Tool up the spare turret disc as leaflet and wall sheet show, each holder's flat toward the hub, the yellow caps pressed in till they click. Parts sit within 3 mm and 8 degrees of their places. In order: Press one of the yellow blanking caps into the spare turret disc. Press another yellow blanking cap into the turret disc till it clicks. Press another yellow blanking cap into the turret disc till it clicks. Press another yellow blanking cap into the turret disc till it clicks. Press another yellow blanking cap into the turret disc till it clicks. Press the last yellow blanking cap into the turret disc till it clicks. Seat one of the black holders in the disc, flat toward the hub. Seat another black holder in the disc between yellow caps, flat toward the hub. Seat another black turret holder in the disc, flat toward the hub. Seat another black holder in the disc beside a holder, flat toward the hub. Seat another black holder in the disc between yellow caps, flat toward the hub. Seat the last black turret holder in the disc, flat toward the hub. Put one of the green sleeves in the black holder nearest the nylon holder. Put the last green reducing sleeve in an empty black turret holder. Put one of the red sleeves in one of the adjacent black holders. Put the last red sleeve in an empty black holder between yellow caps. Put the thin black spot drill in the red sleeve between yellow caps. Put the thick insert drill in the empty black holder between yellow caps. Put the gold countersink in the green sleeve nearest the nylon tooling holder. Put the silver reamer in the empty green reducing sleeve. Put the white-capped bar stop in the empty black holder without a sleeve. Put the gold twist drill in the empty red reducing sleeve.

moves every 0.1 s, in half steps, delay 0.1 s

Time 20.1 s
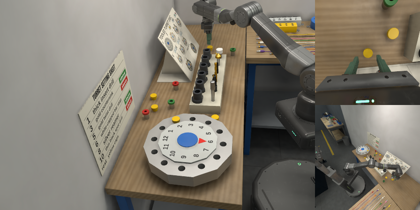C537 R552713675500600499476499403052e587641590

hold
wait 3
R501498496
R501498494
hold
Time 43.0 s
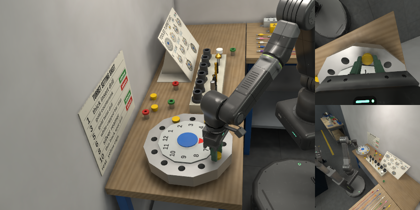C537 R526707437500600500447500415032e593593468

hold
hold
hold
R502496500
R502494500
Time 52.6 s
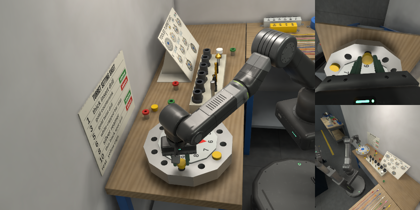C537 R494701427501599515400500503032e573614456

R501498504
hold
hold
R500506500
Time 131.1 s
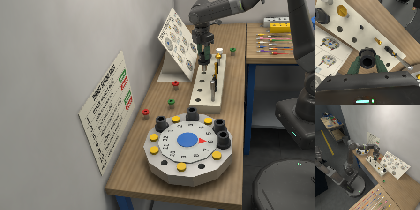C537 R532680567501600500553500415042e603582520

R487482398500474500500
R486482396498474500500
R486482396498474500500
R489482398500474500500
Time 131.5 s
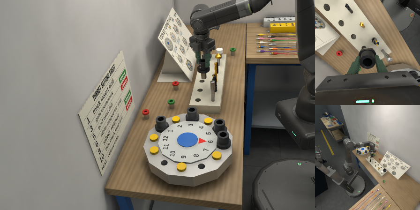C537 R528676541500600500571500430042e607580511

R489482398500474500500
R487482398498476500500
R487482398498476500500
R486482396500474500500
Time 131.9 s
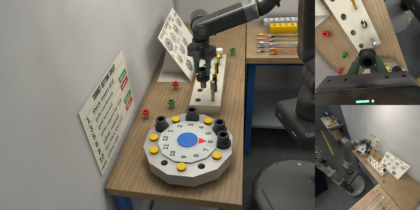C537 R525674522501600500582500443042e608579505

R486482396500474502500
R487482398498474502500
R487482400498474500500
R485482399500474500500
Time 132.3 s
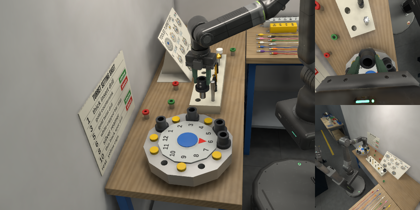C537 R521671496500600500593500463042e608580498

R485482399500474500500
R487484398498474500500
R487486398498474500500
R485488399500474500500
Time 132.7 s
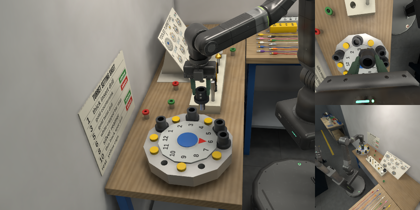C537 R518668473500600500598500482042e604582491

R485494399500476500500
R487498398498476500500
R487502400498474500500
R488508402500474500500
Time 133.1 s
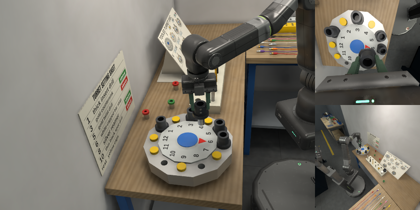C537 R515668453501600500600499499042e599586481

R486522405500474500500
R488534410498474500500
R490550428498478500500
R493558450498482502500
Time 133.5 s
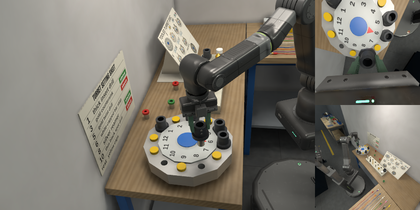C537 R512675432501600500598499519042e592593469

R498552474500490500500
R500538492500496500500
R500520500
hold
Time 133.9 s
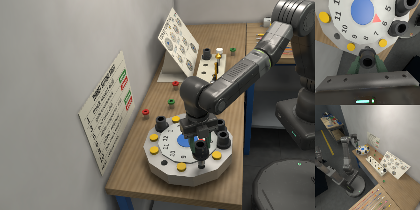C537 R511687427500600500597500525042e589596465

hold
hold
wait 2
R502494508
hold
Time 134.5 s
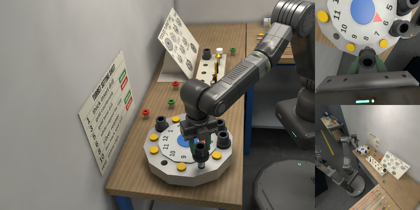C537 R511687427500600500597500525042e589596466

hold
hold
R502500502500498500500
R501506504
R501512504
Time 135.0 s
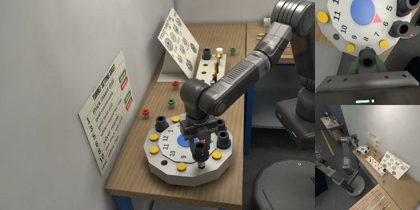C537 R511688427500600500597500526042e589597466

R503514503
R502520502
R500528502
R502528502
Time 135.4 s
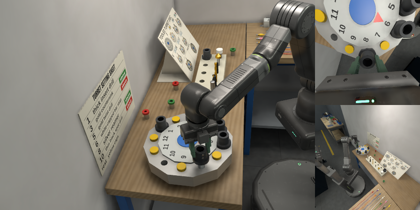C537 R511693427500600500597500526042e587598464

R503526503
R503522503
R501516504
R500506502
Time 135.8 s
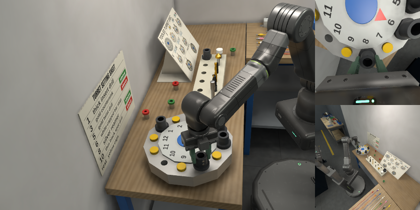C537 R511700427500600500597500526042e585600463

R502498502
hold
hold
R502500502500500500511
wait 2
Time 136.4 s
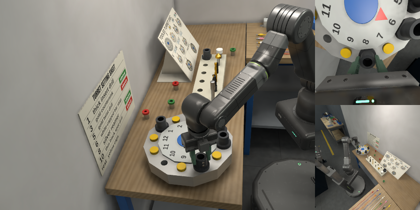C537 R511701427500600500597500526053e585600463

R500498502
R500496502
R502494502
R502488502
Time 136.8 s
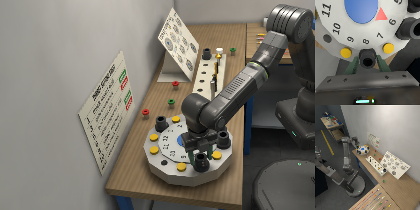C537 R511700427500600501597500526053e585600463

R503480503
R501472504
R501462506500502500500
R506446525500510500500
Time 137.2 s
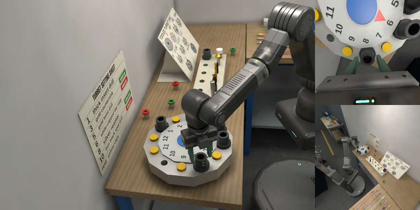C537 R511695428500600500597500526053e587598464

R510434553500518500507
R514442581498526500500
R516462597500530500500
R516478605500532500500
